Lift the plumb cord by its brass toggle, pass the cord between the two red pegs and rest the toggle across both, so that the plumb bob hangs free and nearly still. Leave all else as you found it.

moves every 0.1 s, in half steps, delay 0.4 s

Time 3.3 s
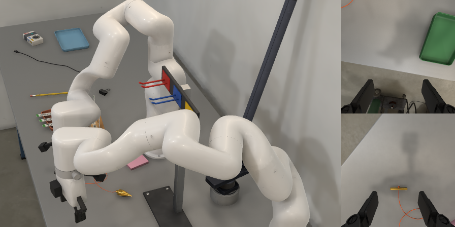C537 R421830602501600500535499594069e484697640 L436797531500600500555500416089e539714514

hold
R500500500500500500460
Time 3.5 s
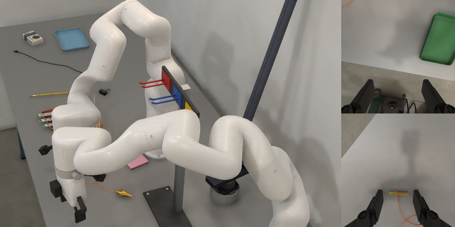C537 R421832602500600500535500594052e482697639 L436797531500600500555500416089e539714514

R500500500500500500460
R500500500500500500460
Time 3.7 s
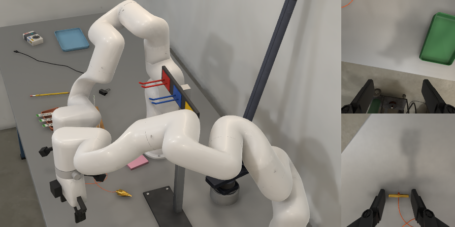C537 R421833602500600500534500594052e481697639 L436797531500600500555500416089e539714514

R502502501500500500460
R502504501500500500490
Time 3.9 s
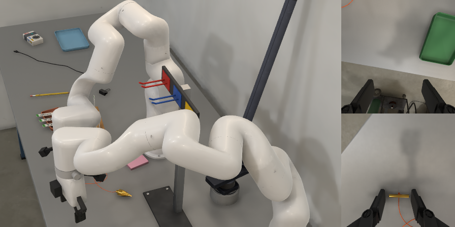C537 R421833602500600500534500594052e481697639 L436797531500600500555500416089e539714514

R502504501500500500490
R502504501500500500490
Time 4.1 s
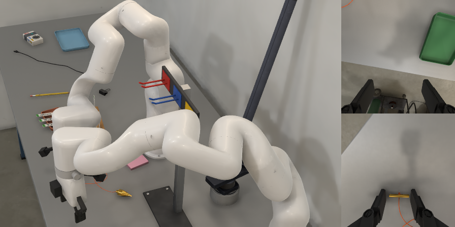C537 R421833602500600500534500594044e481697639 L436797531500600500555500416089e539714514

R502504501500500500490
hold
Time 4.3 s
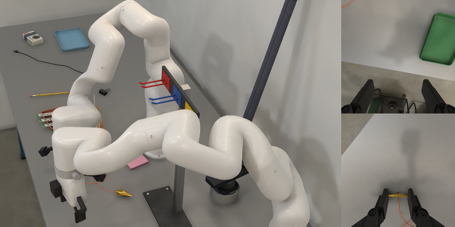C537 R421833602500600500534500594039e481697639 L436797531500600500555500416089e539714514

hold
hold
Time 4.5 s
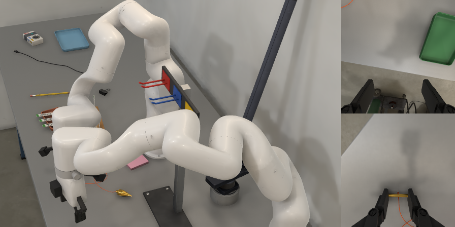C537 R421833602500600500534500594039e481697639 L436797531500600500555500416089e539714514

hold
R503484499501498498500
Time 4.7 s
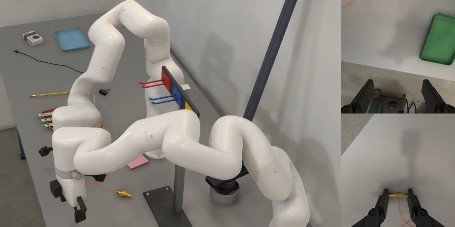C537 R421833602500600500534500594039e481697639 L436797531500600500555500416089e539714514

R505462499501494498500
R511430493501490498500
R524414491501486494500
R537400485502482492500
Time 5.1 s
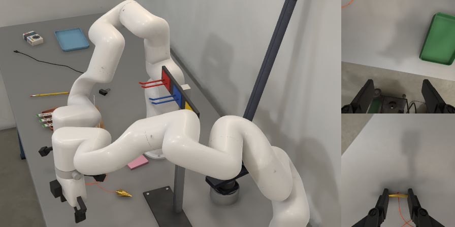C537 R421833602501600500534499594039e482697639 L436797531500600500555500416089e539714514

R548394482503480490500e582496551
R555394477504480489500
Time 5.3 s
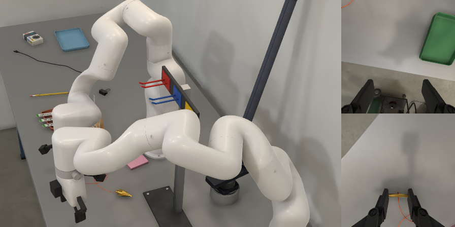C537 R422827602501600500531499595039e487696642 L436797531500600500555500416089e539714514

R559394479504482486500
R562398478503482483500
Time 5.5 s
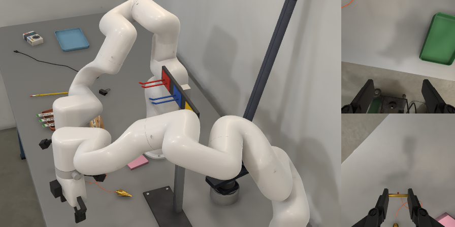C537 R425818601502600501526498597039e496695646 L436797531500600500555500416089e539714514

R564398475504482481500
R566400474506482482500
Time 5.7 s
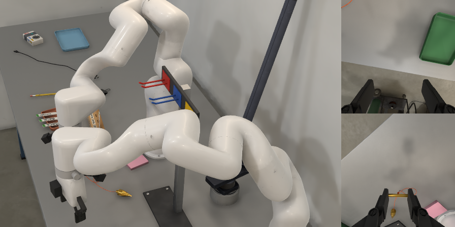C537 R430807599505600502519497598039e503695651 L436797531500600500555500416089e539714514

R567402473504482481500
R567402473504480481500
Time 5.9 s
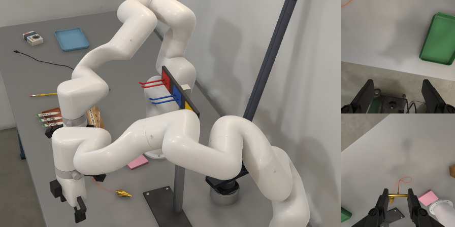C537 R436798597509600503513495599039e509695655 L436797531500600500555500416089e539714514

R569402474504480481500
R566400474504482481500
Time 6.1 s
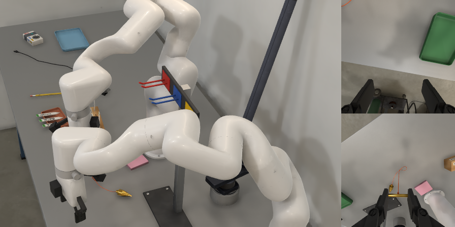C537 R442789595514599506507493599039e512696657 L436797531500600500555500416089e539714514

R566402474502482480500
R563404477502482480500
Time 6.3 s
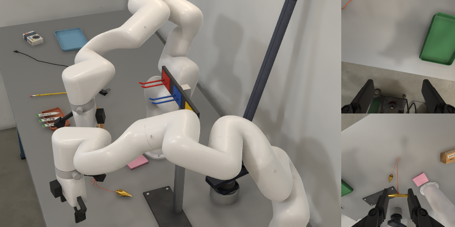C537 R449780592519598507501492600039e514697659 L436797531500600500555500416089e539714514

R558408476502482480500
R548412482502482480500
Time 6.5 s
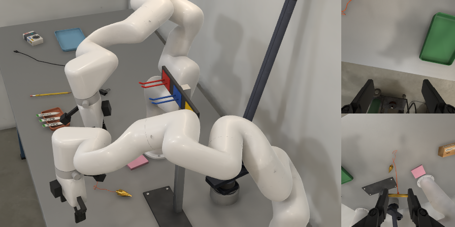C537 R455770590523597510494491599039e514697660 L436797531500600500555500416089e539714514

R540418484501482479500
R530424488500482481500
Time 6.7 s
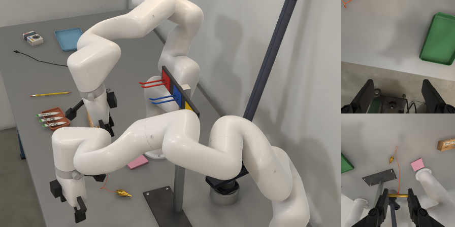C537 R461761588528595511488492599039e513697660 L436797531500600500555500416089e539714514

R523434488499484483500
R520442491498484485500
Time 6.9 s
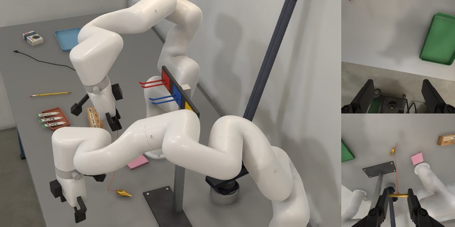C537 R466753586532594514482492598039e512696659 L436797531500600500555500416089e539714514

R517452491496484486500
R516460493496486491500
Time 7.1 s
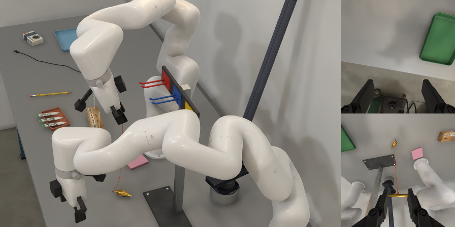C537 R469745585537592515476493597039e509696657 L436797531500600500555500416089e539714514

R512468495497488493500
R508476495498492496500
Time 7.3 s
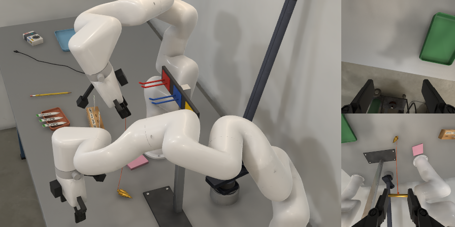C537 R471740584540590517470496595039e507695655 L436797531500600500555500416089e539714514

R505484496499494497500
R504488498
